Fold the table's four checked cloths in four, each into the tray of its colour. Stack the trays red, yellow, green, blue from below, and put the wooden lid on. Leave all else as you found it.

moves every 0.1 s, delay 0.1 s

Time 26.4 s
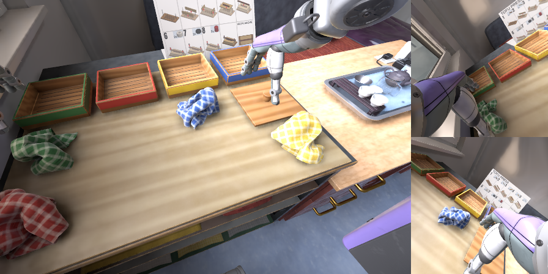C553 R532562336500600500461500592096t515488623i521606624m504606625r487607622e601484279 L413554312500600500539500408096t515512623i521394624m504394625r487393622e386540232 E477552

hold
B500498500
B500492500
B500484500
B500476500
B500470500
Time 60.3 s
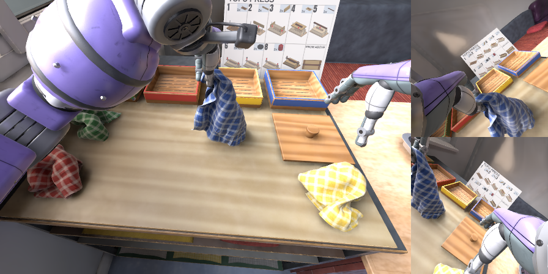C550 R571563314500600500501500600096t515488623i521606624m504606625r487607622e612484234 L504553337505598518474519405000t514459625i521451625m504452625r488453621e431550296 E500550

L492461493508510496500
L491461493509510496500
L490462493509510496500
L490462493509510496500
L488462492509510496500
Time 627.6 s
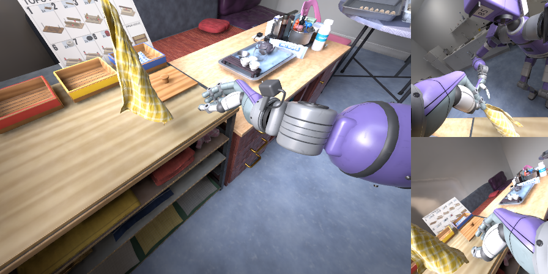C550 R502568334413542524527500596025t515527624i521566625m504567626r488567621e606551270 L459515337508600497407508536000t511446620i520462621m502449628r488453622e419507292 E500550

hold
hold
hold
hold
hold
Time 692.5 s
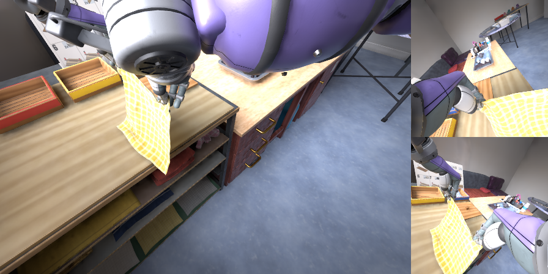C550 R481558323476597510519495598000t514551622i522552626m503553628r488547622e563508297 L448558359510600501449506414000t514451622i523447626m502450627r487453622e394530276 E500550

R515512514 L515513514498501502500
R515513514497500500500 L515513514498500502500
R515513514497500500500t507532479 L515513514498500501500
R514514514 L514513513
R514514513e513506498 L514514513499500500500
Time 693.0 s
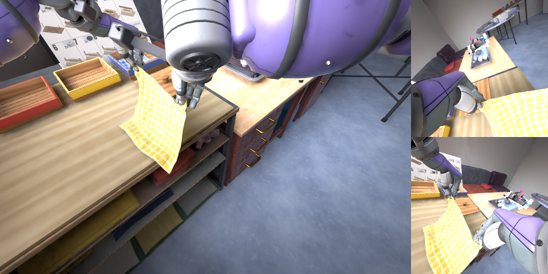C550 R489564330475597505518500598000t514551621i522552626m503553629r488547622e572514296 L455564366507600497448501415000t514451622i523447626m502450627r487453622e402532284 E500550

R514514513 L514514513
R514513513500500500500 L514513513
R514514513 L514513513
R514514513 L515514513
R514514512 L514514513
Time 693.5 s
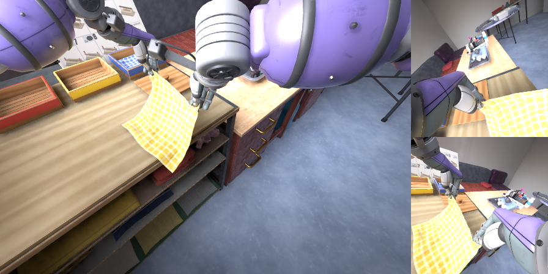C550 R496572337475597504518500598000t514551621i522552626m503553629r488547622e578518294 L463571373507600496448500415000t514451622i523447626m502450627r487453622e411534290 E500550

R514514512 L514514513
R514514513 L513514513
R513514512 L513514512
R511511510 L511512510
R508509507 L508508508
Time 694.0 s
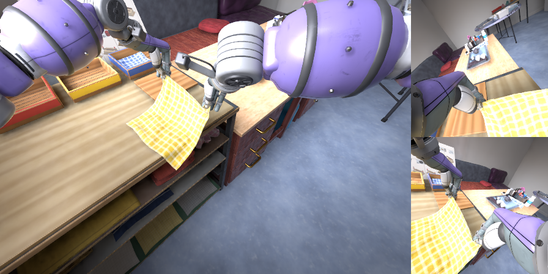C550 R503579343475597504518500598000t514551621i522552626m503553629r488547622e582523293 L470579379507600496448500415000t514451622i523447626m502450627r487453622e420537295 E500550

R504505504 L504504504
R502502501
hold
hold
hold
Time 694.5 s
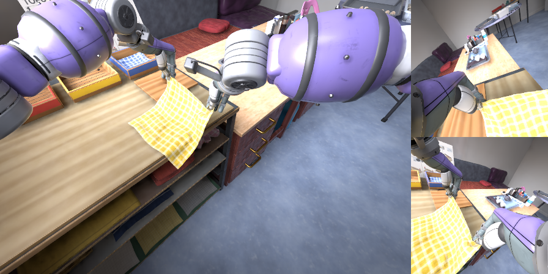C550 R505581345475597504518500598000t513551621i522552626m503553629r488547622e584525292 L472581381507600496448500415000t514451622i523447626m502450627r487453622e424538296 E500550

hold
hold
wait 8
R498500498 L497500498501501500500
R495499495501501500500e495496502 L494500494
R491499492503502500500 L490500491502502499500
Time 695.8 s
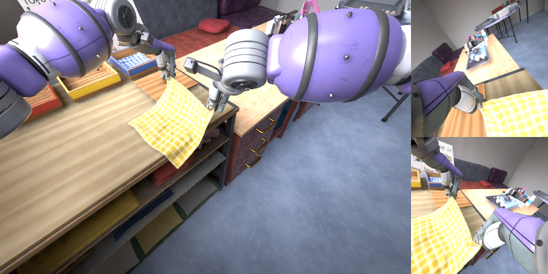C550 R505581345475597505518500598000t513551621i522552626m503553629r488547622e583525292 L472581381507600497448501415000t514451622i523447626m502450627r487453622e423538296 E500550

R489499490504503500500 L488500489502502498500
R489501488504503499500 L486500488503503497500
R489500489504504499500 L486500487503503497500e476502486
R488500489503503499500 L487500487503503497500
R488500489503503499500 L487500488503502498500
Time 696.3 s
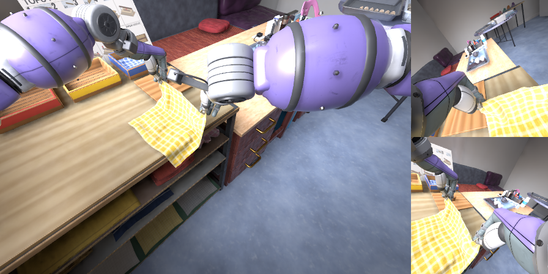C550 R501581341476596511522495597000t513551621i522552626m503553629r488547622e579524294 L467581376510600501445506417000t514451622i523447626m502450627r487453622e412540290 E500550

R489502489504502499500 L487502487503501497500
R489503489504502499500 L487503487503500497500
R488505489504501499500 L487505487503500497500
R489506490505501499500 L487506488503500498500
R490507489505501499500e485503504 L487507488504500497500
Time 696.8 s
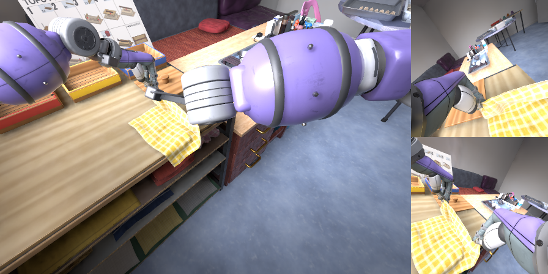C550 R495582335478596518527488596000t514551622i522552626m503553629r488547622e572526297 L460582370514599506444513418000t514451622i523447626m502450627r487453622e402543282 E500550

R489507489504501499500e484504504 L487507488504500497500
R490507490504502499500e484506504 L488508488504500497500
R490509490505502499500e482508504 L488509489503500497500
R490510490505501499500e484506504 L488509489504499497500
R490510491505501499500 L488510489504499497500
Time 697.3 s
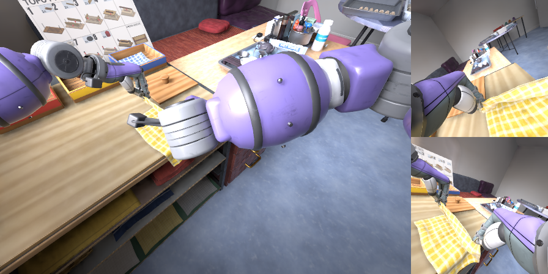C550 R489586330481594528529478593000t514551622i522552626m503553629r488547622e564529299 L453586363520597514445522420000t514451622i523447626m502451627r487453622e394546273 E500550

R491511491505501499500 L490512489504500497500
R491512492505502499500 L491512491504500497500
R492514492504502499500 L491514492504500497500
R493515493504501499500 L492514492504500497500
R495515495504501499500 L493515493503500497500
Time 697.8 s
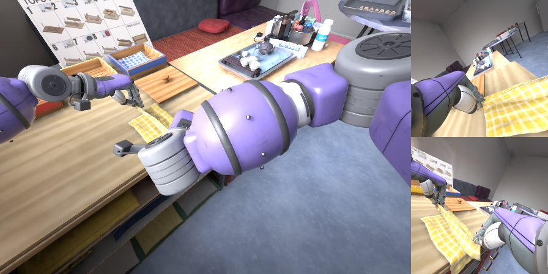C550 R484592326483592536530470590000t514550622i522552626m503553629r488547622e555534300 L448592359524595521447531421000t514451622i523447626m503451627r487453622e388548265 E500550

R496516496504501499500 L494516494503500498500
R496514496503501500500e489508499 L496514496503500498500
R498510497 L497510498
R499505499501500500500 L498505499
hold
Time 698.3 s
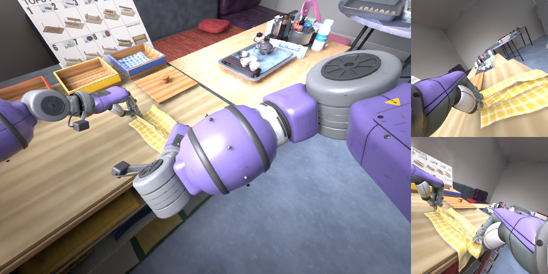C550 R482599324485590541531465588000t514550622i522552626m503553628r488547622e549539300 L445599356528593526448537423000t514451622i523447626m503451627r487453622e387551260 E500550

R500500500
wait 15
Rt507533478
hold
hold
Rt506529482i496475488m502484491r499501500 Lt506470481i496526487m503513492r500498500
Rt504510493i498490495m501496495r499508501 Lt504488493i497512494m502501496r500492500
Rt502488501i499507500m501508497r499517502 Lt502511501i499496499m501488500r500488500
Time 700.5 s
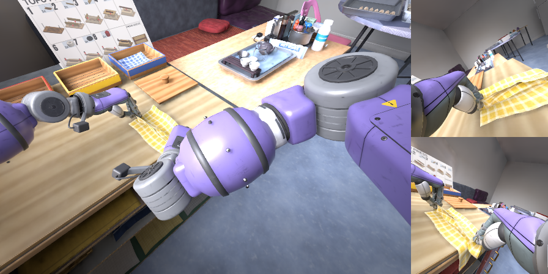C550 R482599324485590542531464588000t513550622i522552626m502552628r487548622e549540300 L445599356528593526448537423000t514451622i522447626m502451627r487453622e386551260 E500550

Rt502479502i499512499m501513499r500512500 Lt501520502i500489499m501486500r500487500
Rt502476504i500516500m501511498r501508499 Lt502523503i500488499m500488500
Rt502482503i499511499r501504499 Lt502517502i499489499m501493498r500493500
Rt500495501i499504500m500501499 Lt501505501i499496500m501498499
Rt500501500i499499500 Lt500499500i500500501r500497500
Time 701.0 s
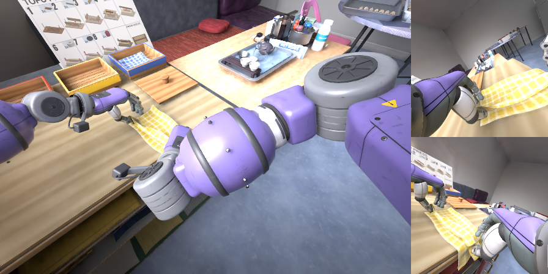C550 R482599324485590542531464588025t515527625i521567625m504565625r488563622e549540300 L445599356528593526448537423023t515473624i521434625m504435625r487437622e386551260 E500550

hold
Ri500498500 Li500502500
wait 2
R499501499 L499501499
R497501497 L498501497
R495501496 L495501496
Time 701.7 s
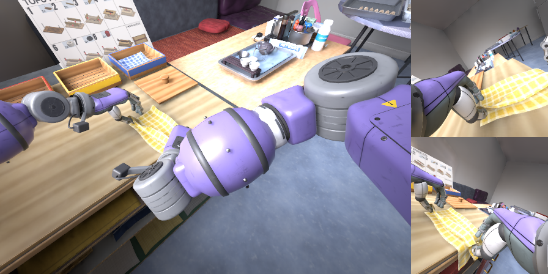C550 R482599323485590542531464588021t515529624i521564625m504565625r488564622e549540300 L445600356528593526448537423020t515471624i521436625m504436625r487435622e386551260 E500550

R494501495 L494501495
R494501494 L494501494
R494501494 L494501494
R494501495 L494500494
R494500495 L494499495
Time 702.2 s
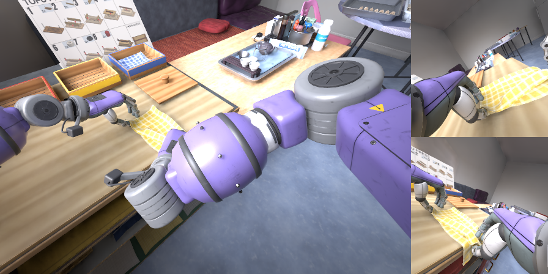C550 R479600321485590542531464588021t515529624i521564625m504565625r488564622e546542300 L442600353528593526448537423020t515471624i521436625m504436625r487435622e385551257 E500550

R494497494 L495497495
R494494494 L494494495
R495490495 L495490495
R495486496 L495486495
R496483497e495489501 L496483496
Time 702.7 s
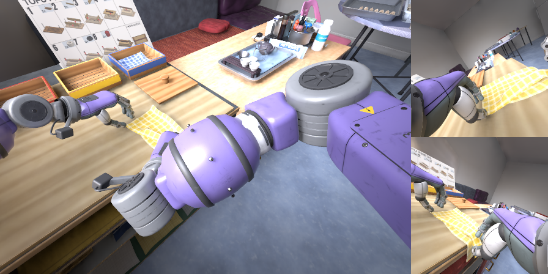C550 R476598318485590542531464588021t515529624i521564625m504565625r488564622e543542300 L439598351528593526448537423020t515471624i521436625m504436625r487435622e383549254 E500550

R497482497 L497481497
R497477498 L498477498
R498474498 L498474499
R499476499 L499477499
R499482500e500488501 L499482499e497490499
